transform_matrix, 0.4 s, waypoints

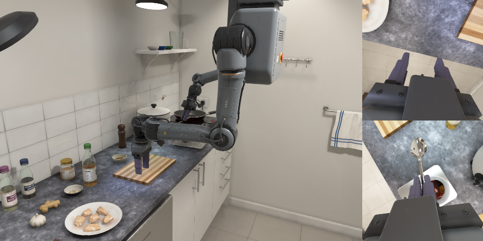R 527 -440 199, 17 47 -87, 94 -35 0, 9. L 410 250 155, 0 0 -100, 8 -100 0, 55. Base. Camera -231 1213 708, 41 -87 -28, -90 -43 1
right matrix: 0.301 0.938 0.173 0.527 0.812 -0.347 0.468 -0.440 0.499 0.000 -0.866 0.199; gripper: 0.009
left matrix: 0.997 0.082 0.004 0.410 0.082 -0.997 0.001 0.250 0.004 -0.001 -1.000 0.155; gripper: 0.055
base: 0.000 0.000 0.000

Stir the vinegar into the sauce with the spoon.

right matrix: 0.305 0.935 0.178 0.527 0.808 -0.354 0.470 -0.440 0.503 0.001 -0.864 0.199; gripper: 0.000
left matrix: 0.997 0.071 0.005 0.410 0.071 -0.997 0.007 0.251 0.005 -0.006 -1.000 0.155
base: -0.020 -0.093 -0.001
